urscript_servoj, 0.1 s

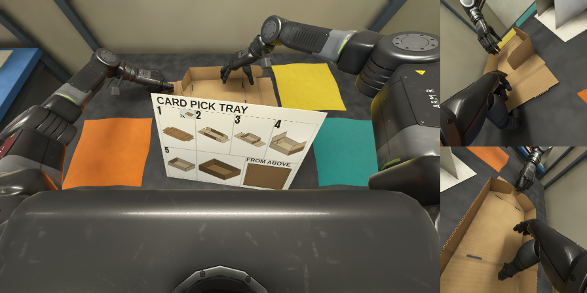R joints 85 24 -101 64 118 -50 -54, 567 -72 69, 3 -6 -100, 16 99 -5, 96, tips 15 -12 123, 22 103 125, 5 107 125, -12 107 122, -28 104 102. L joints 55 40 -58 55 113 -69 -89, 546 248 10, 9 -19 -98, -10 97 -20, 28, tips 16 -17 106, 16 -78 108, 6 -44 75, -10 -40 66, -22 -39 60. Torso joints 325. Base. Head 0 66. Camera 61 1 572, 39 0 -92, 0 -100 0
servoj([1.4813, 0.4214, -1.7678, 1.1111, 2.0509, -0.8708, -0.9473]) # right
rq_move(0) # right
set_thumb([0.015, -0.012, 0.123]) # right
set_index([0.022, 0.103, 0.125]) # right
set_middle([0.005, 0.107, 0.125]) # right
set_ring([-0.012, 0.107, 0.122]) # right
set_little([-0.028, 0.104, 0.102]) # right
servoj([0.9664, 0.6917, -1.0056, 0.9541, 1.9694, -1.2055, -1.5570]) # left
rq_move(180) # left
set_thumb([0.016, -0.017, 0.106]) # left
set_index([0.016, -0.078, 0.108]) # left
set_middle([0.006, -0.044, 0.075]) # left
set_ring([-0.010, -0.040, 0.066]) # left
set_little([-0.022, -0.039, 0.060]) # left
set_torso([0.325])
set_base([0.000, 0.000, 0.0000])
set_head([0.0008, 1.1519])

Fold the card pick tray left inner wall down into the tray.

servoj([1.5132, 0.3896, -1.7944, 1.0896, 2.0308, -0.8346, -0.7434]) # right
rq_move(31) # right
set_thumb([0.015, -0.002, 0.124]) # right
set_index([0.021, 0.090, 0.125]) # right
set_middle([0.004, 0.096, 0.125]) # right
set_ring([-0.012, 0.096, 0.122]) # right
set_little([-0.028, 0.096, 0.106]) # right
servoj([0.9243, 0.6982, -0.9485, 0.9528, 2.0141, -1.1569, -1.6243]) # left
rq_move(178) # left
set_thumb([0.015, -0.017, 0.106]) # left
set_index([0.016, -0.078, 0.107]) # left
set_middle([0.006, -0.044, 0.074]) # left
set_little([-0.021, -0.039, 0.059]) # left
set_base([0.000, 0.000, -0.0001])
